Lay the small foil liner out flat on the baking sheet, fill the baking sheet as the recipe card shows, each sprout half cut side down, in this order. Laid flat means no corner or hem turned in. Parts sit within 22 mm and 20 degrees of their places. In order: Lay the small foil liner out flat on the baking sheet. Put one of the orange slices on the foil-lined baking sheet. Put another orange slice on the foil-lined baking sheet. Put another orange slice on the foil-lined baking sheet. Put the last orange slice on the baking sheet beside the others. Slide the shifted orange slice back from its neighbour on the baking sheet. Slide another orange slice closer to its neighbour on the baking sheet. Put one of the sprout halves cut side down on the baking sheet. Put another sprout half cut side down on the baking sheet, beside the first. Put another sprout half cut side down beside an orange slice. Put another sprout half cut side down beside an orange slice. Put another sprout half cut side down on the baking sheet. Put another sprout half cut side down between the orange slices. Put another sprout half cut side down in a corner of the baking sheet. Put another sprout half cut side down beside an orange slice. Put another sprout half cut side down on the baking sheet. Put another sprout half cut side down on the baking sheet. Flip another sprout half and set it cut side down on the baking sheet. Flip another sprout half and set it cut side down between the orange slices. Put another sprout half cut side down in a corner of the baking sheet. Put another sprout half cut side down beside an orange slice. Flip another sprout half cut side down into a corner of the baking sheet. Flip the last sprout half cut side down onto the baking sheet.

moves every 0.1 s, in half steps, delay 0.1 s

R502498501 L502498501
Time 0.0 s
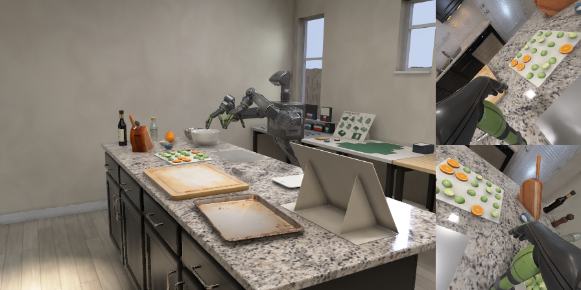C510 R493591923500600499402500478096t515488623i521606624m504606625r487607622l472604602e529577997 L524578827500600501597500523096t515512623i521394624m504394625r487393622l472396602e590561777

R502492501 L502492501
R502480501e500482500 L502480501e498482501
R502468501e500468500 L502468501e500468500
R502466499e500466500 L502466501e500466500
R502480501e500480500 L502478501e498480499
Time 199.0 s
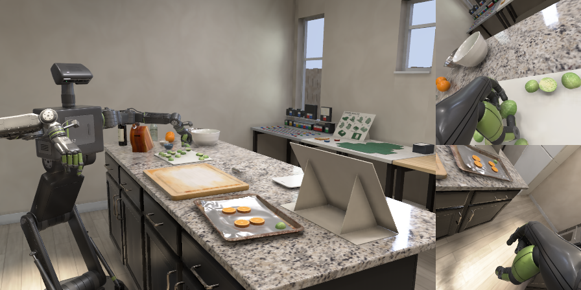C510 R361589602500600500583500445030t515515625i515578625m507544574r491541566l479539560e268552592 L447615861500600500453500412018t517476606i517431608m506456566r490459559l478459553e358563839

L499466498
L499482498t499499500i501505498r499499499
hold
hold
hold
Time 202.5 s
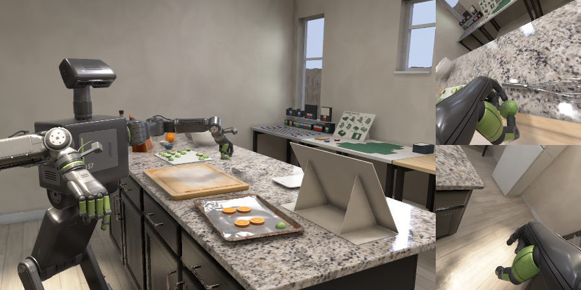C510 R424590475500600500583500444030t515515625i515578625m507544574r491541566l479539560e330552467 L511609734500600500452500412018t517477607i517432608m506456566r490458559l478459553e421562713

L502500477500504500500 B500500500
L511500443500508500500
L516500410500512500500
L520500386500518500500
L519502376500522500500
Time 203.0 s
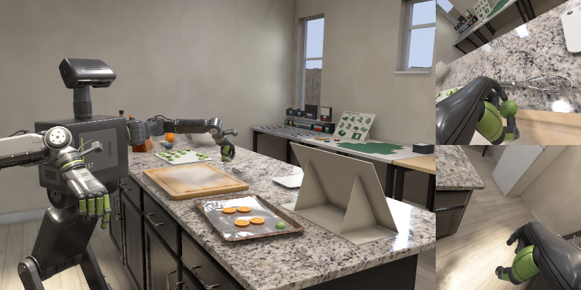C510 R424589476500600500583500444030t515515625i515578625m507544574r491541566l479539560e330552467 L513610721500600500446500416018t517477607i517432608m506456566r490458559l478459553e423562713

L520502374500524500500e540498493
L520502374500526500500e549502488
L520504372500528500500e556498484
L521502369500530500500e563494480
L521504369500530500500
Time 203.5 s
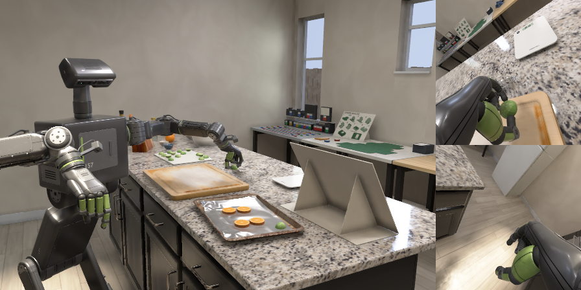C510 R424589476500600500583500444030t515515625i515578625m507544574r491541566l479539560e330551467 L519611686500600500427500431018t517477607i517432608m506456566r490458559l478459553e434561711

L520504372500530500500
L520502372498532501500
L519502370498534501500
L520502372500532500500
L520502374500532500500
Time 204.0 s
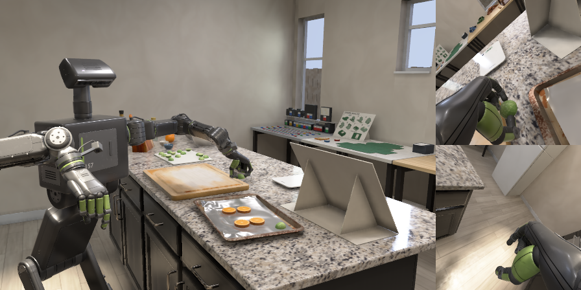C510 R424589476500600500583500444030t515515625i515578625m507544574r491541566l479539560e330552467 L526613648500600501409500458018t517477607i517432608m506456566r490458559l478459553e458558700

L520502372498532499500
L518502374498532499500
L518502372500532500500
L519502370500530500500e565490415
L520502372499528498500e558488411
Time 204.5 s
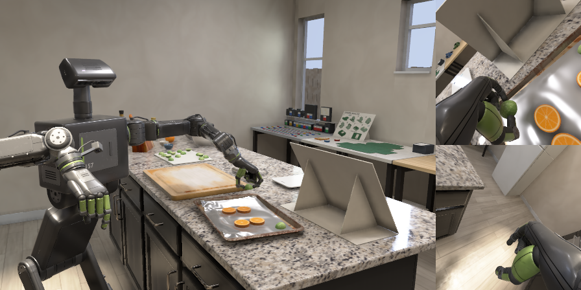C510 R424589476500600500583500444030t515515625i515578625m507544574r491541566l479539560e330552467 L531614616499600501401499484018t517477607i517432608m506456566r490458559l478459553e474557685

L520500372498528499500
L518502374498526499500
L518500372498524499500
L517504377500520500500
L518502387500516500500e523498398
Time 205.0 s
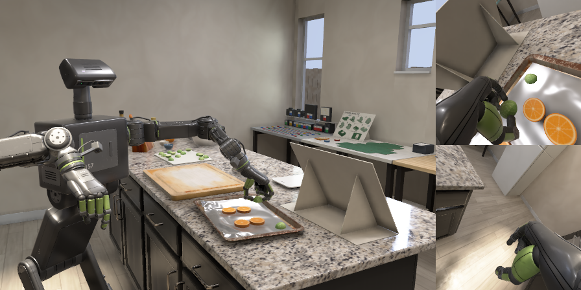C510 R424589476500600500583500444030t515515625i515578625m507544574r491541566l479539560e330552467 L537616581499600500400499508018t517477607i517432608m506456566r490458559l478459553e488556659

L514502404499510498500
L510500433
L506498457498502499500
L503498480
hold
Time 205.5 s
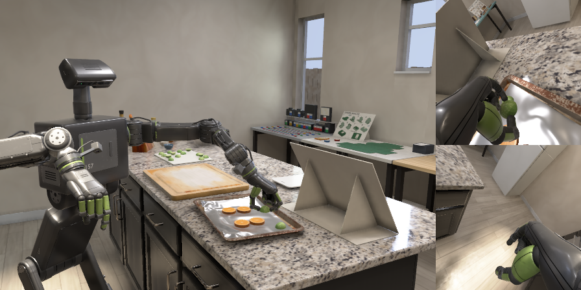C510 R424590476500600500583500444030t515515625i515578625m507544574r491541566l479539560e330552467 L541616561500600500401500515018t517477607i517432608m506456566r490458559l478459553e491556638

hold
hold
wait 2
L499498504
L500498506
hold
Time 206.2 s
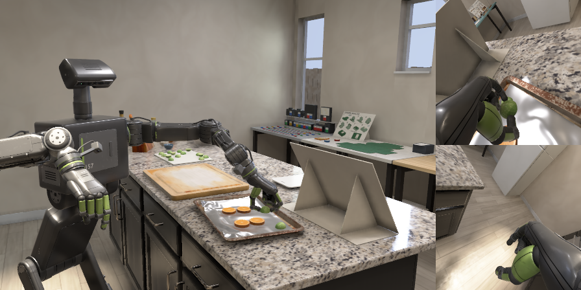C510 R424590476500600500583500444030t515515625i515578625m507544574r491541566l479539560e330552467 L541617561500600499401500515018t517477607i517432608m506456566r490458559l478459553e492556638

hold
hold
L498516501
L499536498502500499500
L499552498
